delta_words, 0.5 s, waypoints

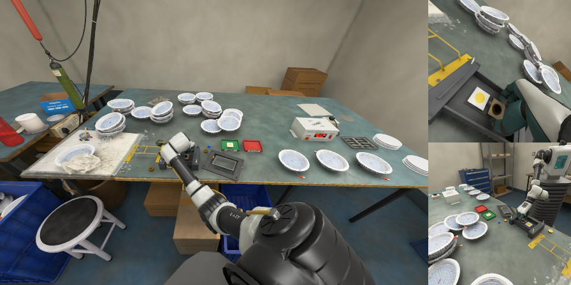R -136 601 567, 0 100 1, 0 -1 100, 28, tips 15 17 125, 15 76 125, 6 44 74, -10 40 66, -21 39 60. Base. Head -45 38. Camera 643, 3 66 75, 100 -5 0

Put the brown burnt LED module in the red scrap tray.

R right 0 close 19t500506500i500491500m499500500r501500500l501500500 B500500500
